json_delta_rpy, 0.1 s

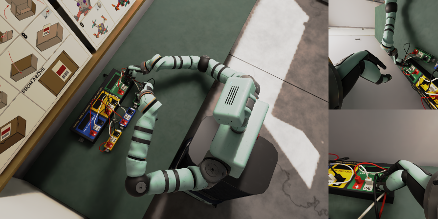R 668 -54 68, 13 70 -70, 98 -21 -3, 2, tips 13 28 104, 14 47 105, 6 38 53. L 523 59 291, 64 0 -76, 0 100 0, 10, tips 12 -24 104, 12 -56 106, 6 -37 62. Base. Camera 262 490 1333, 11 -36 -93, -88 -47 8

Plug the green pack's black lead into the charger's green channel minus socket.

{"right": {"position": {"x": -0.3, "y": -0.1, "z": -1.9}, "rotation": {"roll": -0.1, "pitch": -0.5, "yaw": 0.3}, "grip": 0.00, "thumb": {"thumb_x": 0.5, "thumb_y": 0.9, "thumb_z": -0.5}, "index": {"index_x": 0.1, "index_y": -1.0, "index_z": -0.5}}, "left": {"grip": 0.12}}
